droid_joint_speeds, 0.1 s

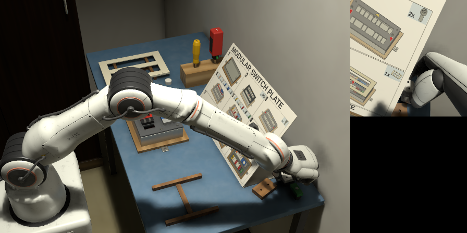R joints 15 48 79 47 31 -63, 822 -83 38, 4 25 -97, 100 1 5, 21, tips 21 37 176, 21 97 178, 9 61 93, -14 58 83, -30 58 75. Torso joints 496. Base. Camera 189 -878 1155, 23 70 -67, 95 -31 -1

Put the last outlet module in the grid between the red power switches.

[0.00, 0.00, 0.00, 0.00, 0.00, 0.00, 0.95, 0.000, 0.000, 0.000, 0.000, 0.000, 0.000, 0.000, 0.000, 0.000, 0.000, 0.000, 0.000, 0.000, 0.000, 0.000, 0.000, 0.000, 0.000, 0.00]
